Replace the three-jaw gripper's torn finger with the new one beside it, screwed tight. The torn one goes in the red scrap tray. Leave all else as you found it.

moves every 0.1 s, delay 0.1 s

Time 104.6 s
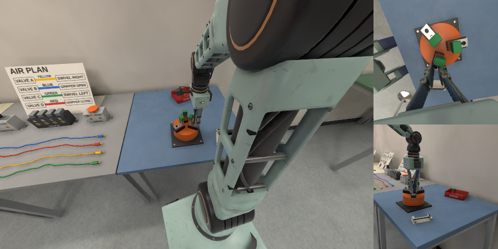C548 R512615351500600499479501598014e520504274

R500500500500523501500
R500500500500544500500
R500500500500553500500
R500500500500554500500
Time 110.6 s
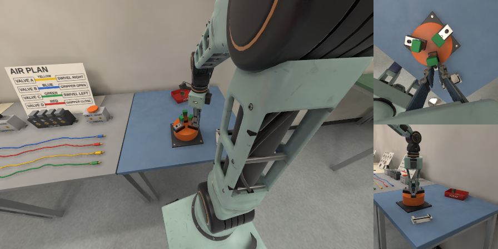C548 R512615351500600500527500596014e520504274

R500500500500480500500
R500500500500482500500
R500500500500483500500
R500500500500484500500
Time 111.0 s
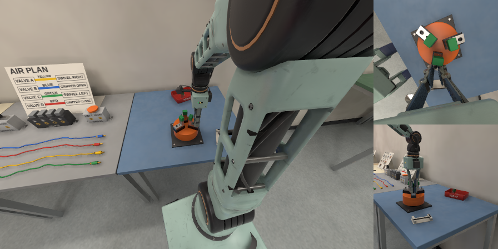C548 R512615351500600500492500600014e520504274

R500500500500490500500
R500500500500500500486
R500500500500523500500
R500500500500544500500
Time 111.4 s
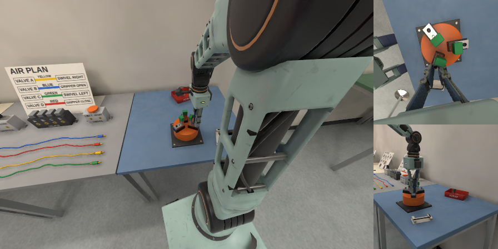C548 R512615351500600500483500599011e520504274

R500500500500553500500
R500500500500555500500
R500500500500554500500
R500500500500550500500
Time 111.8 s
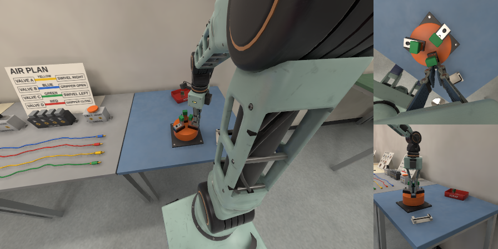C548 R512615351500600500551500586008e520504274

R500500500500531500500
R500500500500507500514
R500500500500479500506
R500500500500456500500
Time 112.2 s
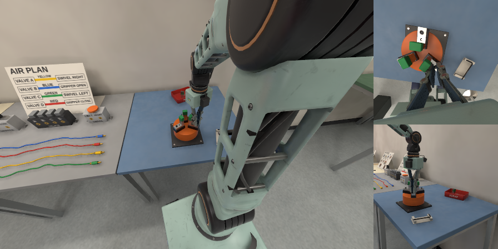C548 R512615351500600500584500555009e520504274

R500500500500447500500
R500500500500445500500
R500500500500446500500
R500500500500449500500
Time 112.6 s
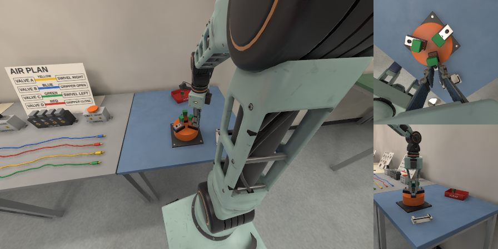C548 R512615351500600500515500599014e520504274

R500500500500468500500
R500500500500494500486
R500500500500521500500
R500500500500544500500
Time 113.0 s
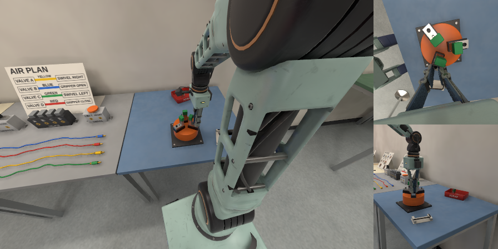C548 R512615351500600499484500599009e520504274

R500500500500553500500
R500500500500554500500
R500500500500555500500
R500500500500551500500
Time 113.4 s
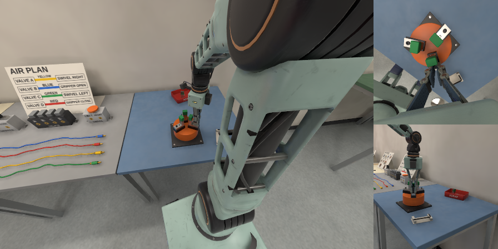C548 R512615351500600500550500587008e520504274

R500500500500532500500
R500500500499509500514
R500500500500500500506
hold
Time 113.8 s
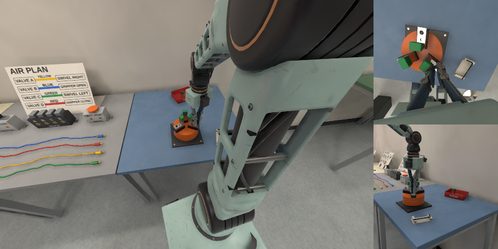C548 R512615351500600499584500554010e520504275

hold
hold
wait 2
R500500500500500500504
hold
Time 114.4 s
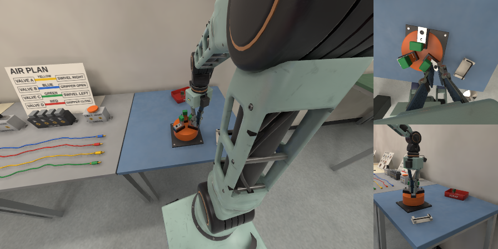C548 R512615351500600500584500554014e520504274

R500498500
R500496500
R501493500500495500500
R501491499500487500500
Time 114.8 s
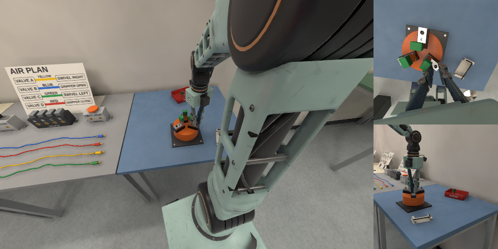C548 R512613351500600500582500557018e520503273

R502489499500481500500
R503487499500478500500
R503488499499479500500
R502492499499484500500
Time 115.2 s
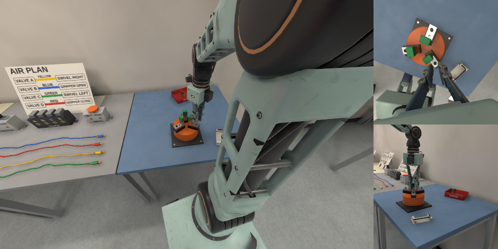C548 R513608351500600500561500579018e521503271

R500495500500490500500
hold
R500500500
hold
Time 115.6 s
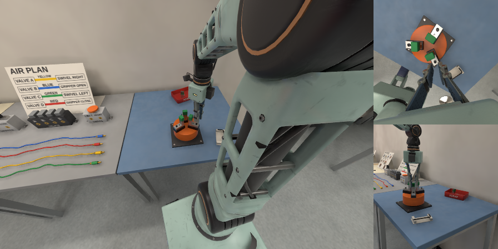C548 R513607351500600500554500584018e521503270

hold
R500498500
R500490500
R500481500
R500480499
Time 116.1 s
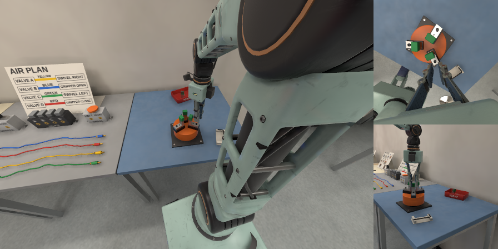C548 R513604351500600500554500584018e521503268

R500485500
R500492500
hold
hold
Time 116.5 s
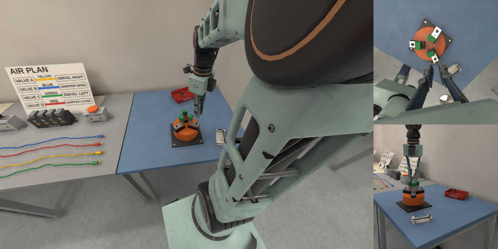C548 R513598351500600500554500584018e521503267

R500500500
B499500500
B493501500
B481504500
B468507500
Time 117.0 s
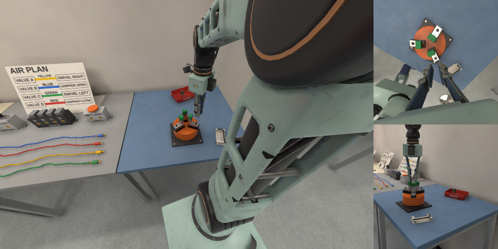C548 R513598350500600499554501584018e521503268

B457509500
B448510500
B442512500
B440512500
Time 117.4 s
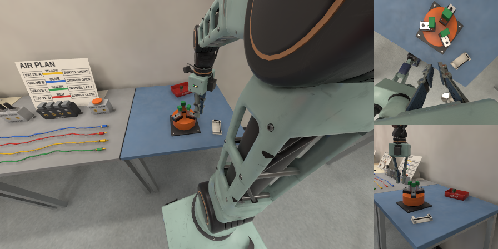C548 R513598351500600499554501584018e521503270

B442512500
B448510500
B456509500
B466507500
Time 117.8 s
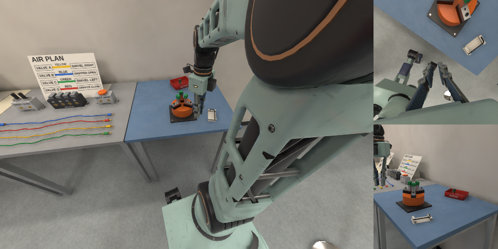C548 R513598351500600500554500584018e521503270

B477505500
B490502500
hold
hold
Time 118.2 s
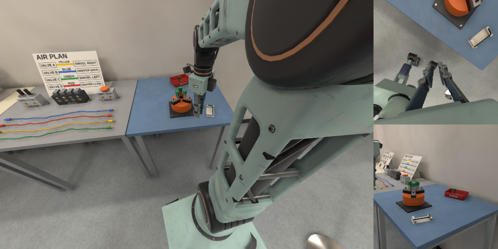C548 R513598351500600500554500584018e521503267

R503502503500508499495 B499500500
R505504507501517498500
R508507511502526497500
R510508514502532496505
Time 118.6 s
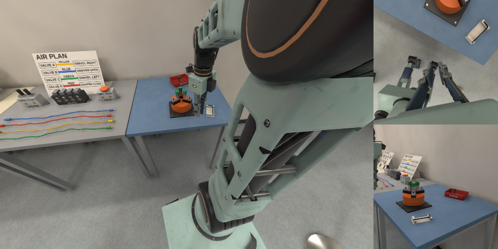C548 R515600353503600501572498569018e521503270

R511509514502535496500
R511509514502535496500
R511509514502535496500
R511509514501534496500
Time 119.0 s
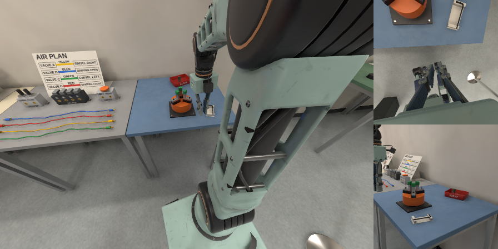C548 R519603359508600500595492529013e520504275

R510508514501535496500
R510508513501534496500
R510509513500534496500
R510509513499533496500
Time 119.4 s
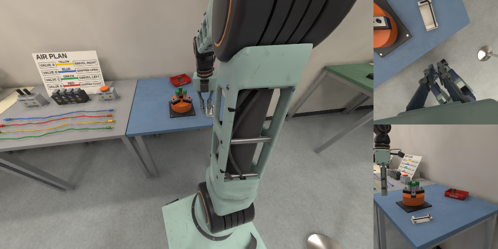C548 R524607365513599495596486477013e518506285

R510509513498533496500
R510508512498533497500
R510508513498534497500
R510509513497533497500
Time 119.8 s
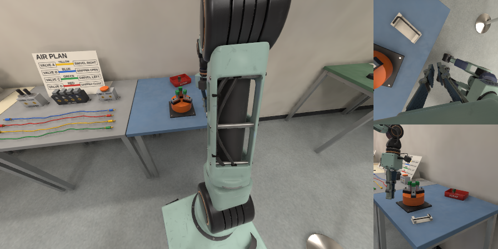C548 R528611370513598484572479434013e515510298

R509509513497533498500
R510509513497532498500
R510508512497532499500
R509508512496531499500
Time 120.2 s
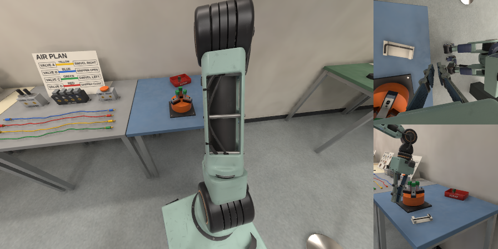C548 R533615376506596474531473409013e514518311

R509508512496532500500
R508508512497531500500
R509508512497531501500
R508508512496530502500
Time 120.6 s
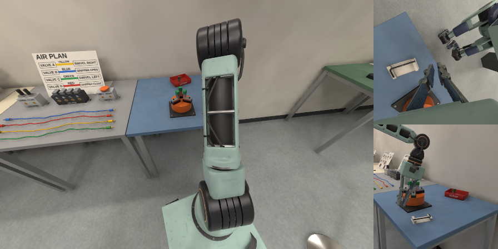C548 R536618381493595468485468407013e517526322

R509508512496530502500
R508508512497529502500
R509508512498530502500
R509507512498530503500
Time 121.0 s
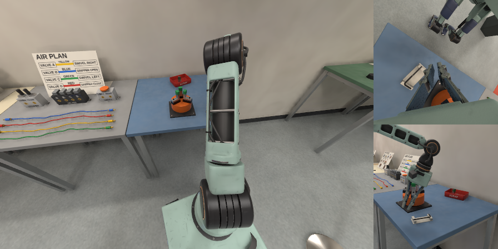C548 R540621387475592470446462425013e523533329

R508507512498529503500
R508507512498528503500
R508508512498529503500
R508507512498529503500
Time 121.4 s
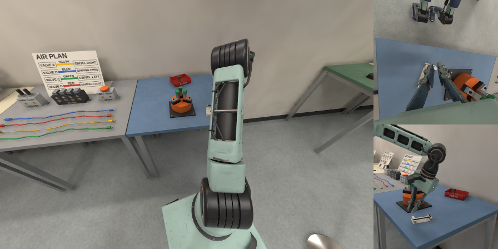C548 R544625392460590481421456456013e529537332

R508507513499529503500
R508508512499528503500
R507508510499524503500
R506508509499519503500
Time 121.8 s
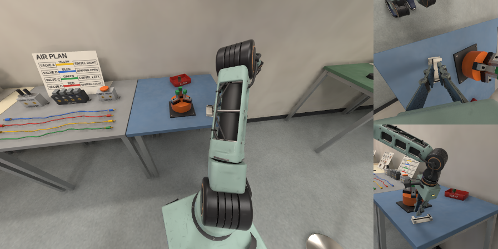C548 R547628397452587498413452494013e532537332

R504508506500512502500
R502507503500506500500
R500504500
hold
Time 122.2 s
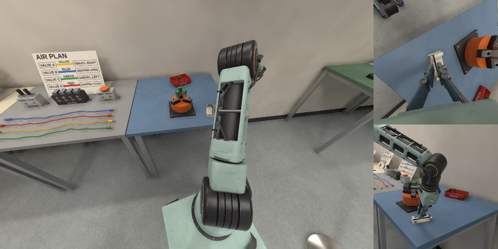C548 R549631400450586505414450509013e534537332

R500500500501500500500
hold
R500500500500500500500
hold
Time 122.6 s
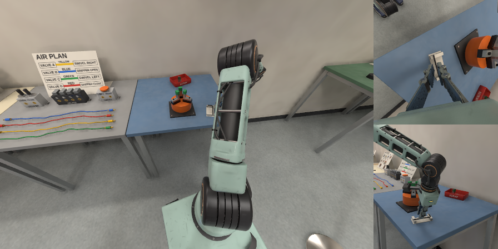C548 R549631400450586506414450509013e533537332

hold
R497504500500501500500
R495509500499501500500
R493512500499501500500
R492513501
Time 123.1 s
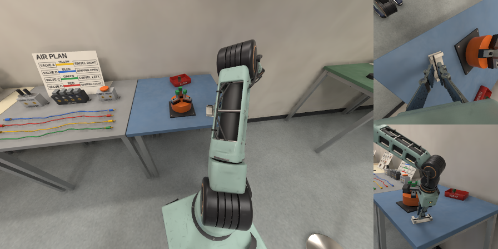C548 R547634400450586506414450510013e533538332

R494510500500501500500
R496507500
R497505500
R497504500
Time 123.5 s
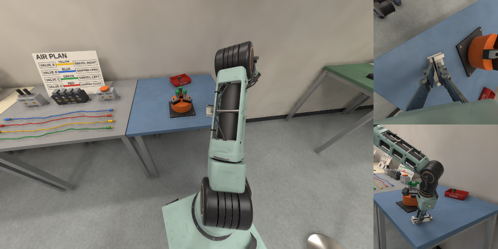C548 R545638400450586506414450511013e532538333

R499502500
hold
R500500500500500500487
hold
